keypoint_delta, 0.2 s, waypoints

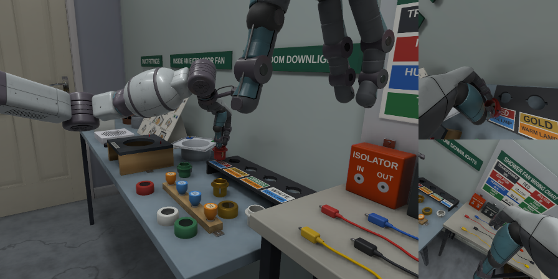R 93 23 276, 0 100 -1, 86 0 50, 119, tips 21 -14 152, 30 130 154, 6 130 155. L 43 259 956, 1 100 0, -35 0 -94, 19, tips 22 -38 152, 30 -75 153, 6 -79 154. Base. Camera 379, 0 25 97, 100 -1 0

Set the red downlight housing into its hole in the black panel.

R500500499500501502500501502t500500500 L541500508509500517492500491t501494499i500504499m500502499 B500500500
